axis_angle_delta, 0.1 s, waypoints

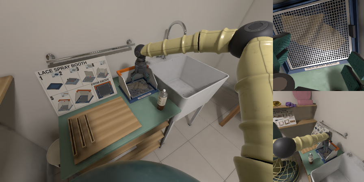R 796 26 97, 1 0 -100, 8 -100 0, 106. Base. Camera 133 6 599, 73 5 -68, 7 -100 0

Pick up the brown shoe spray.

position: -7.6 -5.6 5.0; rotation: -0.01 0.01 1.00 31.1
base: 0.0 0.0 0.1
